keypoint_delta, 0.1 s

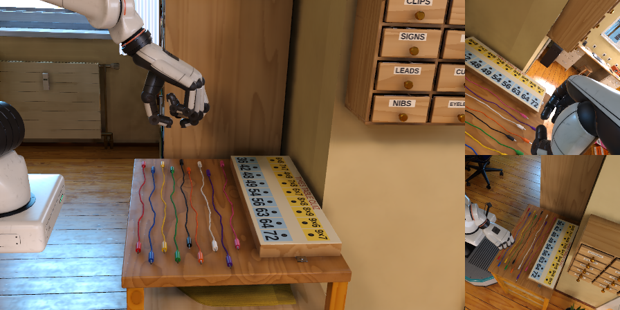R -104 378 1156, 0 100 0, 99 0 11, 3, tips 24 49 154, 25 84 156, 9 62 106, -14 57 94, -31 56 84. Base. Camera 1438, 2 35 94, 100 -5 0

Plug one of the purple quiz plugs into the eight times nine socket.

R499525500496501500505501500t500500500i500501500m500500500r500499500l500500500
